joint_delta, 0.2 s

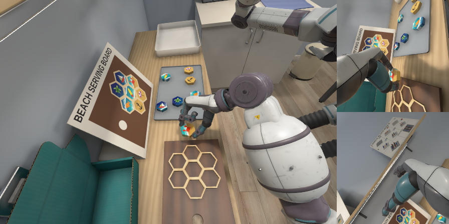R joints 105 56 -22 133 -144 77 -47, 679 -237 489, 74 67 3, 66 -74 11, 119, tips 21 -14 152, 30 130 154, 6 130 155. L joints 97 44 -43 121 49 -90 -2, 756 170 89, 39 33 -86, -67 75 -1, 28, tips 21 -25 153, 22 -90 155, 9 -55 79. Torso joints 293. Camera 771 471 571, 10 -61 -78, -99 -2 -11

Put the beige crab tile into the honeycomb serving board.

R501500499500499501500500 L495522499516439429595485t500490499i501510499m500500500
